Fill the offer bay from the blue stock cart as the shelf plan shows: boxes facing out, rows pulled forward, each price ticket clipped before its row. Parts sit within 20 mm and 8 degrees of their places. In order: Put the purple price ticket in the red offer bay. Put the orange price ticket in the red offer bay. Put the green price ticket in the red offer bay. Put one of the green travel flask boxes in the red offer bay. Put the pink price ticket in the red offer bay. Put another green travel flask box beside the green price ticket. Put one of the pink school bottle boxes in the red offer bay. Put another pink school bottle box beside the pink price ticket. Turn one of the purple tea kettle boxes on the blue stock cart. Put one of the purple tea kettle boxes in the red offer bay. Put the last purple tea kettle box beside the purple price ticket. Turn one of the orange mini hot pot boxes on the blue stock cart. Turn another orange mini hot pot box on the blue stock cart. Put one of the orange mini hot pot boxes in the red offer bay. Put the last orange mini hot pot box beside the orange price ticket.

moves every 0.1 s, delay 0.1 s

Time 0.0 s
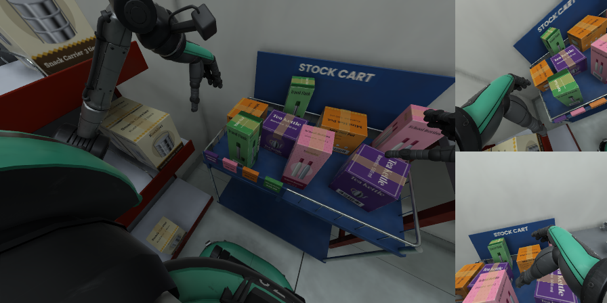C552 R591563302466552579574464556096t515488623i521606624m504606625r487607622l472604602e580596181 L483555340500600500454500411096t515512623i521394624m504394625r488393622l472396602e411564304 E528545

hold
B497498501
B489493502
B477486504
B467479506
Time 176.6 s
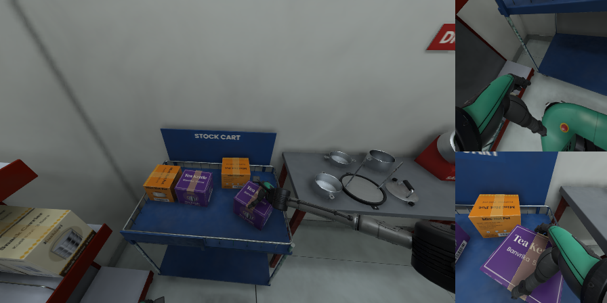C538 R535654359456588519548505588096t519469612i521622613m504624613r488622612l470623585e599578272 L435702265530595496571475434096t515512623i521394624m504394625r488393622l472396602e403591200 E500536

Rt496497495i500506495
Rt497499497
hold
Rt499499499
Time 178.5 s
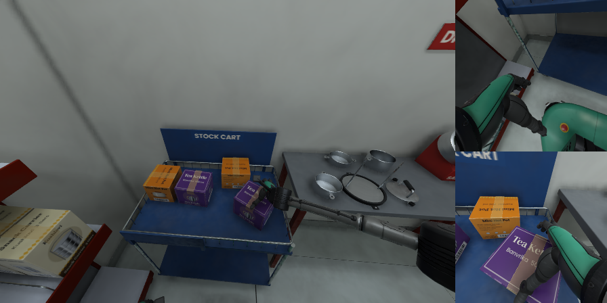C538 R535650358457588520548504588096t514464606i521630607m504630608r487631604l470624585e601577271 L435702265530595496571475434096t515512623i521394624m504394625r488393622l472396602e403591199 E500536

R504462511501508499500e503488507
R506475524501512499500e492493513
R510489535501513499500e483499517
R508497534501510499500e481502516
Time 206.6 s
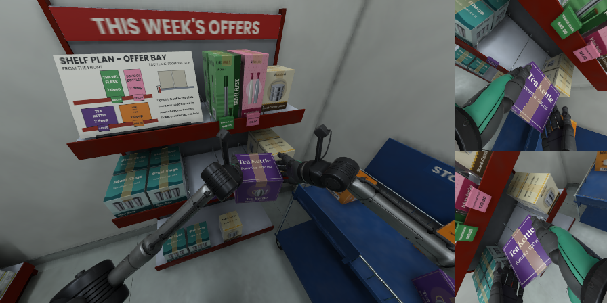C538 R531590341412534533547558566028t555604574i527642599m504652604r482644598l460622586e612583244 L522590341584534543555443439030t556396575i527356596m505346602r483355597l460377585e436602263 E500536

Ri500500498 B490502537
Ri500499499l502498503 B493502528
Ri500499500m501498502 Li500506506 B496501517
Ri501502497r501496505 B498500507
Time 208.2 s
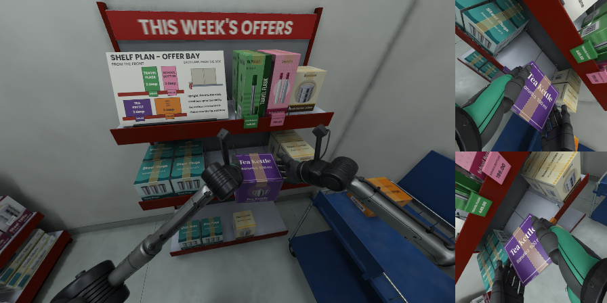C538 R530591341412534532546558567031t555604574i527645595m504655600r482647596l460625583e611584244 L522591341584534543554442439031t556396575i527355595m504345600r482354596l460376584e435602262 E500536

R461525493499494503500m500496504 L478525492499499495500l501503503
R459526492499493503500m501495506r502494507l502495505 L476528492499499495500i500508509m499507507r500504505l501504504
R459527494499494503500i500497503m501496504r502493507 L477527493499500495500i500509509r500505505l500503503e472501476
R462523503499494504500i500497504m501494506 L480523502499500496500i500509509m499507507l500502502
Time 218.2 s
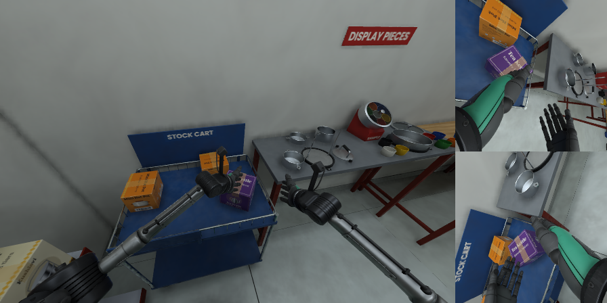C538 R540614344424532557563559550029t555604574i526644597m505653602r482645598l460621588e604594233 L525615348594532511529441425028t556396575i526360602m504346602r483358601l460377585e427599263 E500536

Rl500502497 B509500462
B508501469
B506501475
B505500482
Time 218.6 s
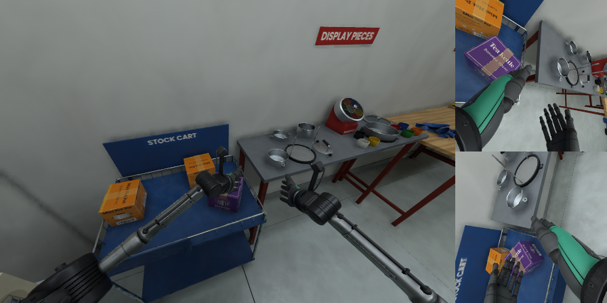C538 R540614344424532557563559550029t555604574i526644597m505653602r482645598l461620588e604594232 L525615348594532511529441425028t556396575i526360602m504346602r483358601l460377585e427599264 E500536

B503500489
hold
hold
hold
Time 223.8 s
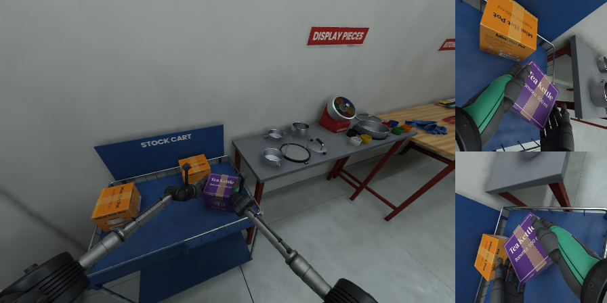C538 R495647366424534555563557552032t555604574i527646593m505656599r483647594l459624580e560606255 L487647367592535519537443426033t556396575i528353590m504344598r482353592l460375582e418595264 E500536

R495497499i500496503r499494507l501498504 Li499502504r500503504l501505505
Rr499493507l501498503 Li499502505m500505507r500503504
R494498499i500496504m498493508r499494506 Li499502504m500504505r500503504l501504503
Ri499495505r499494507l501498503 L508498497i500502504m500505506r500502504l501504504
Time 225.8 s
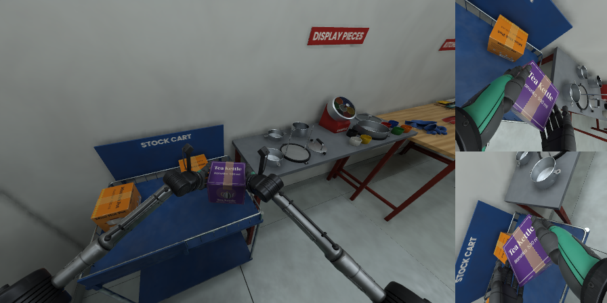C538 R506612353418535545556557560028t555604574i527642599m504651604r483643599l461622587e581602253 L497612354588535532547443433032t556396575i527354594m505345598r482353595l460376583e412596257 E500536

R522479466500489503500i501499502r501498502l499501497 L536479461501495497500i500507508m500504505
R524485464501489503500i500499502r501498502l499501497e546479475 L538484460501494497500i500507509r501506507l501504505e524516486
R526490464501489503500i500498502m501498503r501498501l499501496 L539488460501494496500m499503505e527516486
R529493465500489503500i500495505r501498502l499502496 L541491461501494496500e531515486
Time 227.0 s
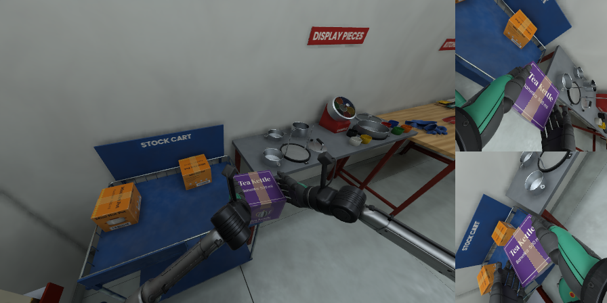C538 R532603328409534523540557572029t555604574i527644597m504653603r482645597l460624583e619576232 L524603327578534552561443445030t556396575i526357597m504346602r483356598l460378586e437608247 E500536

Ri500497502m500499500 Lm500503503
Rl501499502 Ll500500501 B500500501
Rm500497502 Li502506506l500501502 B499500505
Rr501495505 Ll500501501 B497500511
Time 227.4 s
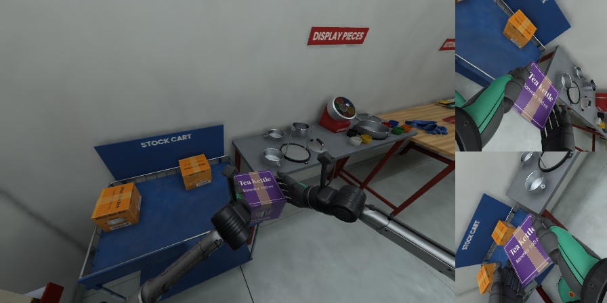C538 R532603328409534523539557572030t555604574i527644595m504654600r482646596l459625582e619576233 L524603327579534552561443445030t556396575i527357597m505347602r483355598l460377586e437608247 E500536

Rm500498502l501498504 Lr500503503 B495499518
R493498496m500499502l501497505 B494499525
Ri500496504r501494506l502496506 Li501505505l500499499 B493499532
Ri500496505l502495506 Ll500499498 B491499538
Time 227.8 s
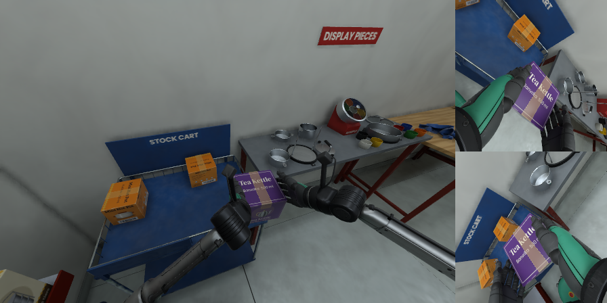C538 R532603328409534523539557572030t555604574i527644594m504655600r482646596l459625583e619576232 L524603327579534551561443445029t556396575i527357597m505347602r483356598l460379587e437608248 E500536

Rm501496505r501494506l502494507 Lr499503503l500499498 B490499543
Rr501494507 Lm499503503r499503504 B488498549
Ri500496506l502496504 Ll500499498 B487498555
Ri500496506r501494507 B485498561
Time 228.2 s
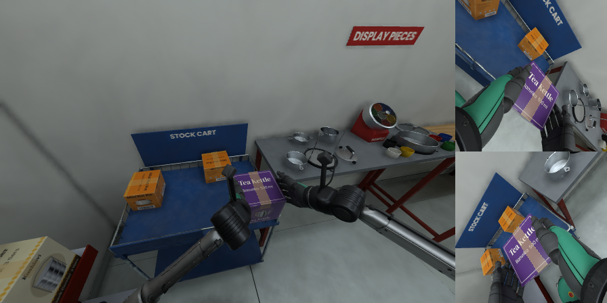C538 R532603328409535522540557572029t555604574i527643596m505653602r482645597l460623585e619576231 L524603326579534551561443445030t556396575i527356597m505346601r483355597l460378586e438608249 E500536

Rr501495505 Lm499503504 B485498565
Ri500497504m500497503 Lr499503503l499499497 B483497570
Rl501497504 Ll499499496 B483497574
Ri500498503 Ll499498495 B482497578
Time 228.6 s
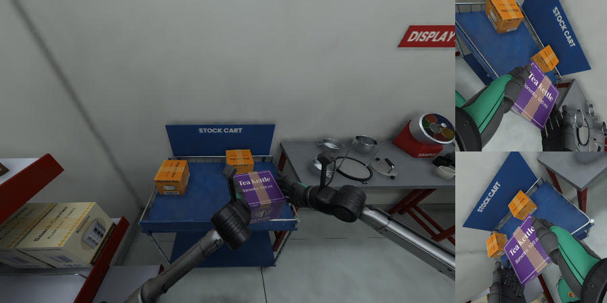C538 R532603328409535523540557572029t555604574i527643597m504653602r482644598l461623585e619576230 L524603327579534552561443445030t556396575i527356596m504346601r482355597l460377586e438608250 E500536

Rr501495506l500497504 Ll499498495 B481497581
Rl500497503 Lm499504504l500500499 B479496585
Ri500496504r501496505l500498502 Li501507507l500501503 B479496587
R494498497500498503500i500497503m500498503 Lr499504505 B479496590
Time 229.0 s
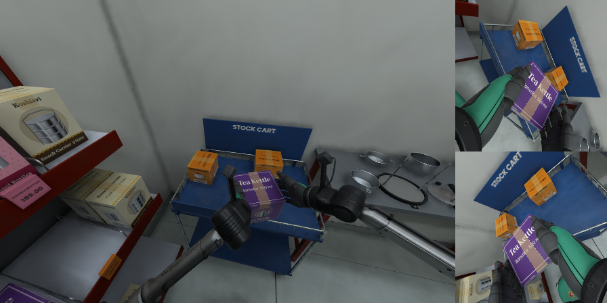C538 R532603328409535523540557572029t555604574i527644597m504653602r482644598l460623585e619576230 L524603327579534552561443445030t556396575i527356596m504346601r482354596l459376581e438608250 E500536

Ri500496504l501497503 Li501507508m499505505l501502503 B479496591
Ri500498502m501499502 Lm500505506l501501502 B478496593
Rr501497503 Li501508509r500503504 B478496593
Lm500505506r500503503 B478496593
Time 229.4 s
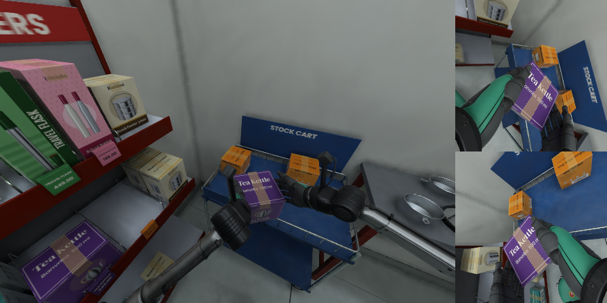C538 R532603328409534523539557572029t555604574i526643598m505653603r482644599l460622586e619576230 L524603327578534552561443445031t556396575i526355596m504346601r482354597l460376584e438608250 E500536

R493498496i501498501m500499501 B478496593
Ri501498500 Lm500506506r500505505l500500499 B478496593
Ri501499500m500499500r501497503 Li502508508r500504503l500501501 B479496592
Ri501499499r501497503l501498503 B479496590
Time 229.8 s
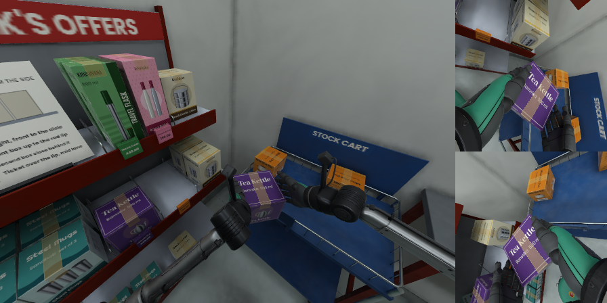C538 R532603328409535523540557572029t555604574i527643597m505653603r482644598l460623585e619576230 L524603327578534552561443445029t556396575i526357597m504347603r482356599l460377585e438608250 E500536

B479496587
Ri500497501m500499500 Lm500504504 B480497585
Rm500498501l501498502 Li501506506r500502501l500500499 B481497582
Ri500498501m500499500 Li501506505r500502500 B481497579
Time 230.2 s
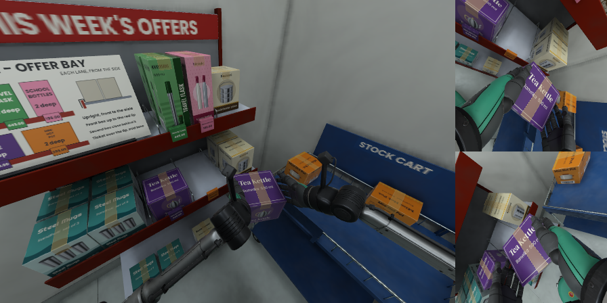C538 R532603328409535523540557572029t555604574i527643595m505654602r482645597l460623585e619576230 L524603327578534552561443445028t556396575i527358598m504348603r482356599l460378586e438608250 E500536

Ri500499501m500498501 Lr499501499 B482497575
Ri500499502m500500498l501497503 Li501505505r499501499 B483497571
Rm500499499 Lm500504505r499502500l500501501 B484497566
Ri500499503m500501496 Lr499499498l500501501 B485497562
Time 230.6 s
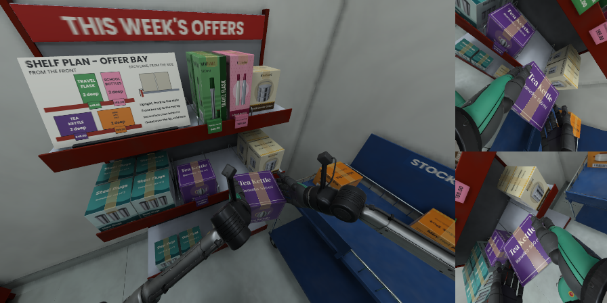C538 R532603328409534523540557572029t555604574i527643595m504654602r482645597l460623585e619576231 L524603327579534552561443445029t556396575i527357596m504347601r482355596l460377584e438608250 E500536

Ri500498503l501497504 Li501507507r499499497l500500501 B487498557
Rm500502494 Lr500498497 B488499551
Rm500501498 Lr501500501 B489499545
Ri500497504m500501501r502496505 Li500507508r501498501 B491499539
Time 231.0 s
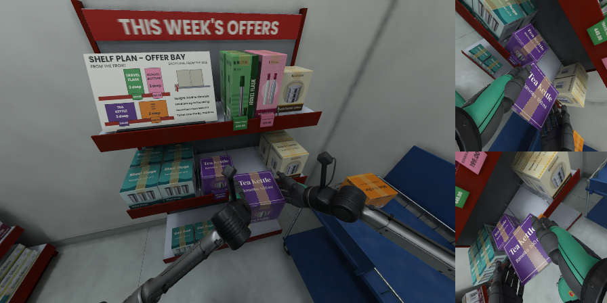C538 R532603328409534522539558572031t555604574i527644595m504655597r482645596l460624584e619576231 L524603327579534552561443445030t556396575i527356596m505346601r481354593l460376584e437608249 E500536

Rm500501501 Li500508509r500499501l499501502 B492499533
Rm500497504 Lr500502503 B494499526
Ri500497505m500497504l501496504 Li500508508l499501501 B495499520
Lm499506506 B497499513
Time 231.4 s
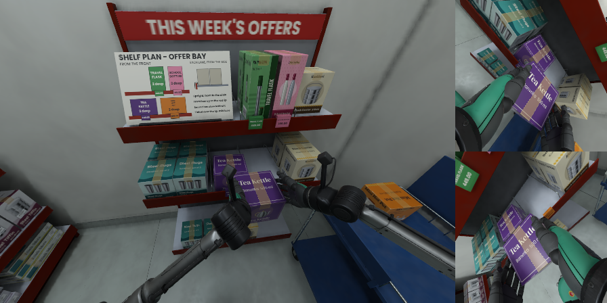C538 R532603328409534522539557572031t555604574i526645595m504655600r482646596l460624584e619576232 L524603327579534552561443445030t556396575i527357597m505346602r482354597l460376585e437608248 E500536

Ri500496506 Lr501504504 B498500507
Ri501496504l501495505 Lr500500499l500501501
Ri501495505m501498502 Lr500500499
Ri501496504l501495506 Li500506506r500499498l501500500
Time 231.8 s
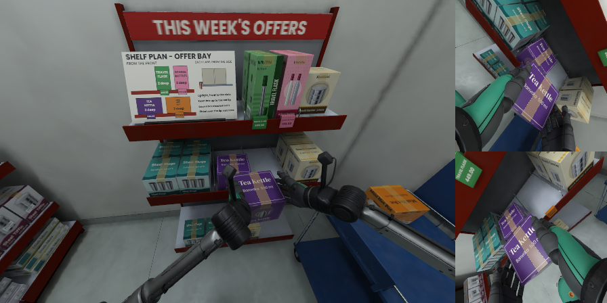C538 R532603328409534523539557572031t555604574i527645596m504654601r482646597l460623584e619576233 L524603327579534552561443445029t556396575i527358598m504347603r482356598l460377585e437608247 E500536

Ri500495505r503495505 Lr500500498
Rm500498502l501495506 Li500505506r500500498
Lm500504505r500500498
Ri500496505m500498502 Lr501500498
Ri500496505m500498503 Li499506506r501503501
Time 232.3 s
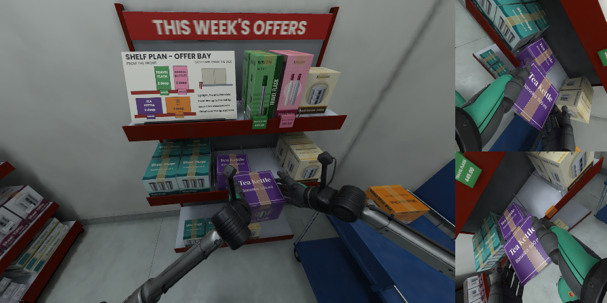C538 R532603328409534523540557572029t555604574i527643597m504653602r483644598l460623585e619576233 L524603327578534552561443445029t556396575i527357597m504347602r482355597l460377585e437608247 E500536

Lm499504505r501502500
Lm499504504r500501498
R499499499500500500500r501496504 L501499500500500500500m499503504r500499496
R497499498499500501500m500499502l502496504 L503499500500501499500m500505505l500501501
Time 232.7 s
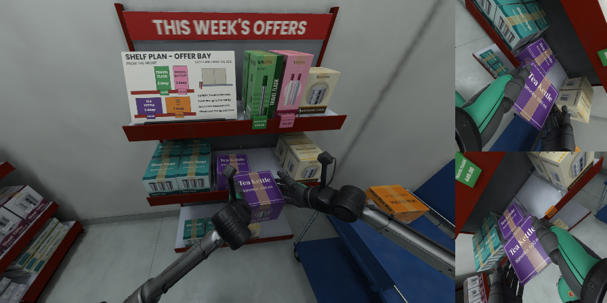C538 R532603328409534523539557572029t555604574i527643597m504653602r483644598l460622586e619576233 L524603327579534552561443445030t556396575i527356596m504346601r483355595l460376584e437608247 E500536

R491500499499499503500 L502499502500502497500m500503503r500499500
R479503502498500503500m500501499 L492502506500504496500m501504504r500501504
R468508507498502502500m500501498l501498502 L480507511498506497500i501505505l500502502
R460510512497503502500i501496504r499497503 L471511516497507498500r500502504
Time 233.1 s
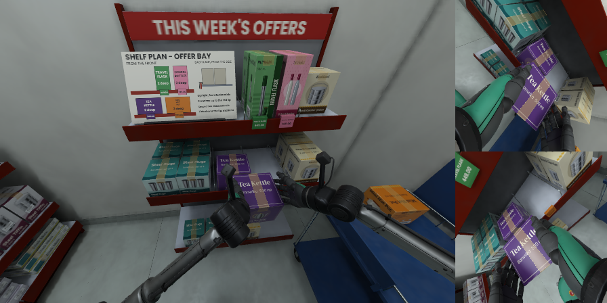C538 R530604329409535524541558570029t555604574i526644597m504653603r484643599l461621587e617579234 L522604328579535551561442446030t556396575i526357597m504346601r483354594l460376583e436608247 E500536

R459510517497502502500i502496504l500498502 L471510521498507497500m501506506r500501502l500503503e468491505
R466507522497501503500r499497503 L478507525499506497500i502505506e476491510
R476504525498500503500m500499501 L488503528r500502503e487492514
R484501525r499497504 L497500528500503498500
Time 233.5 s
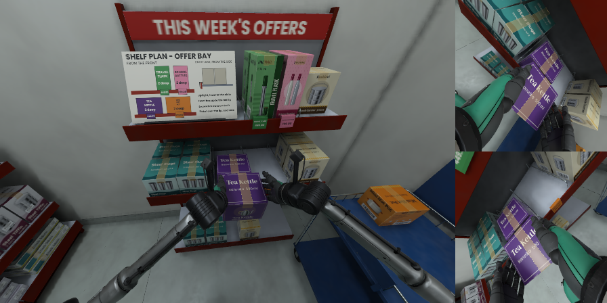C538 R519608336411536528545561565030t555604574i526644595m504654601r483644597l461622585e604592242 L511608336582536545557440444030t556396575i526357597m504346601r483354596l460376583e425605249 E500536

R489499525 L501498527i502505505r499502503l499502503
R490499525i502494507 L502498526r499503503
R490498525m500498502r498497504 L502498526r499504504l499503504
R489498525 L502498527i502505505r500504504
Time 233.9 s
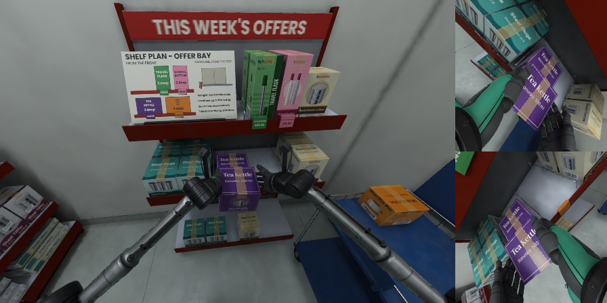C538 R516609347411536528545562564030t555604574i526645595m504654601r483645597l460623585e597594251 L507609346582537544557440444030t556396575i526357597m504347601r482354596l460376584e425603255 E500536

R489499526m500498503r499497503 L503498527m502506506r500502502l500503504
R489499526r500495505 L503497528r501503503e505492517
R489499526i503494507m501498503 L503497528l500502502e504491518
R489498525r499497503 L503497527i502505505m502506507l500503503
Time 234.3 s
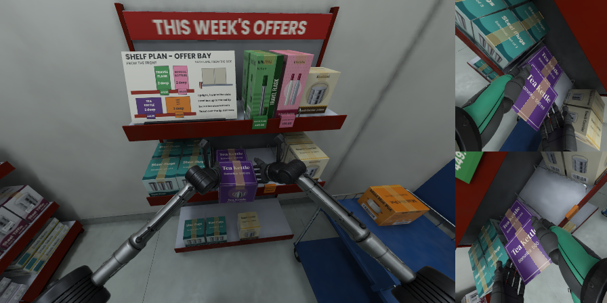C538 R515609358411537528546562564030t555604574i526645596m504654601r482645597l460623585e592594259 L506610357582537544557439445029t556396575i526357597m504347602r482355597l460376585e428601261 E500536

R489499525i503494506l500497504 L503498527m502505506l500503504
R488498525 L503497527i502504504m502506506l500502502
R488498525m500498502l499497504e485493520 L504497527m503504505
R489498525i502492507r500497504l499497503 L504496527
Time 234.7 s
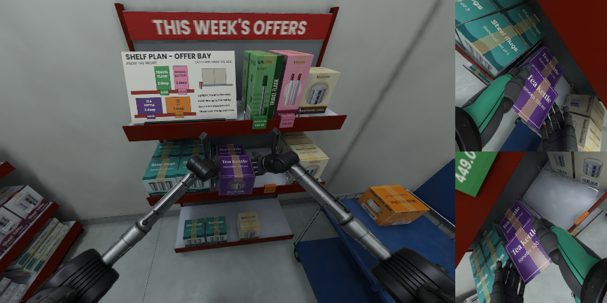C538 R514610369411537528546562564030t555604574i527644596m504654601r482645597l461623585e586592266 L505610368582537543557439445029t556396575i527358598m504348603r482356597l460377586e430598268 E500536

R489498524i502492508l499498502 L504496527r501503503l500502501
R489499522m501497503l500497503 L504497524m502506506l501503502
R489498517i501492508r500498502 L504497519m502507507r501503504
R490498509 L505496511i501504504m501506506r501504505l501503503
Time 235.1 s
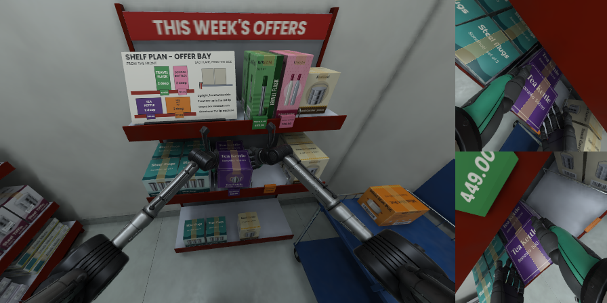C538 R513610379411536528546562564030t555604574i527644595m504654601r482645597l460623585e581589274 L504610379582537544557439445029t556396575i527357597m505347603r482355597l460377584e433594273 E500536

Ri501492509 Lm501504504l501504504
Ri501492509r500497503 Lr500503504
Lm501504504
Li500504504
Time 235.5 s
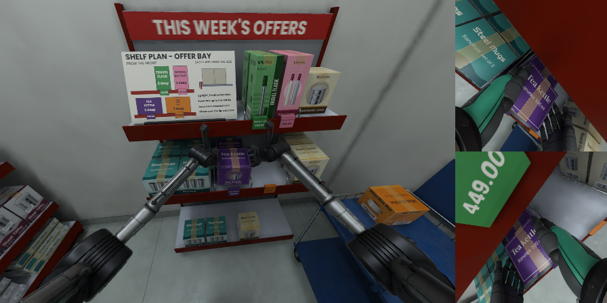C538 R513610382411536529546562564030t555604574i527644596m504653602r482645597l460622586e579588276 L503610382582537544557439445029t556396575i528358597m505347603r482355597l460378585e434593275 E500536

R491493499498497502500r500497503 L507492500499501497500l500503504
R490487501495496502500i500492508m500498503l499498502 L506486502496500497500r501504504
R490491502495495502500 L506489502496500496500i500503504r501505504l501504505
R491503500496496503500 L507501501497501496500m500504504r501504504e499494506
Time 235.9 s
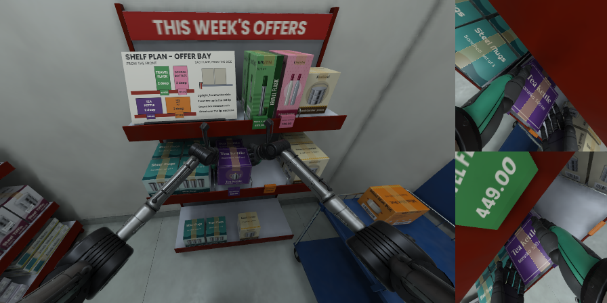C538 R512608383411538527546563563029t555604574i528643597m505653602r482644598l460623586e579587277 L503609382581538544558438447029t556396575i527357597m505347602r482355598l460377585e435592276 E500536

R491513498 L507511500499501497500r500503503e494495504
R491515497499497503500m500499502 L507513500l501503504e494497503
R491515497m500498502 L507512499m500503503
R492512497i500492508m500497503 L507510499i501503504r501503503
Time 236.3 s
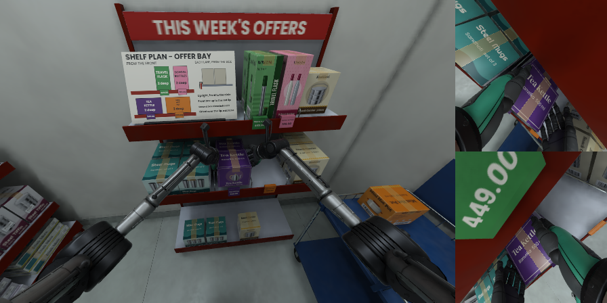C538 R512612384411539524545565561030t555604574i527643597m504654602r482645597l460623585e577586278 L503612382581540544558436451029t556396575i527357597m505347602r482355597l460377585e434590278 E500536

R491509497m500498502l500498502 L507507500l501503504
R491509497 L507506500
R491507497m500499500r501498502 L507503500i501507507m501504504l501502503
Rl500499501 Lm501504505r501503504l502503504
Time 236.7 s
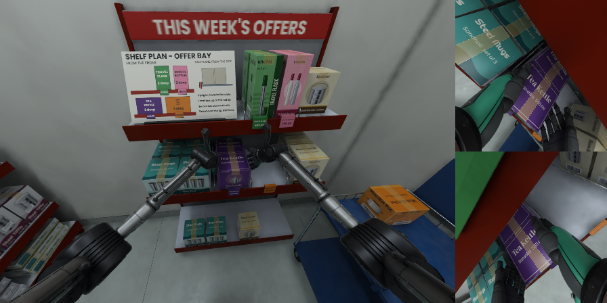C538 R512616384411539524545565561029t555604574i527642598m504653603r482644598l460622586e576587278 L503617382581540544558436451030t556396575i527356597m504347602r482355597l459377585e434591277 E500536

Ri499494506m500499500
Rm500499499 Li501503503
Rm500499499
Rm500499499l500499501 Ll502503503
R491501497i499495506m500499498 L507498500m500503503
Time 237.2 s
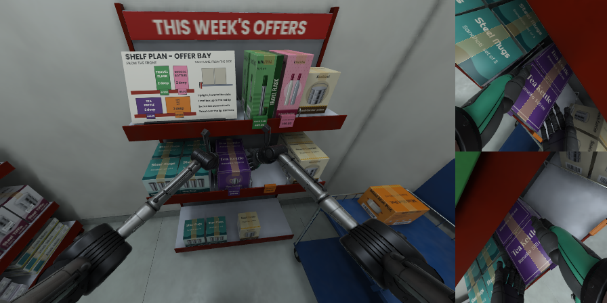C538 R512617384411539524545565562029t555604574i527642598m505653603r483644598l460622586e576587278 L503618382581540544559436451029t556396575i527356597m505347602r482355598l460377585e434591277 E500536

R491503497m499500497 L507500500
R492505497m499498500r500498503l500499501 L507502499l501503502
R492506497i498495506m499499498l500499501 L507502499l501503503
R500499500500500500500i498495505m500500499 L500499500500500500500
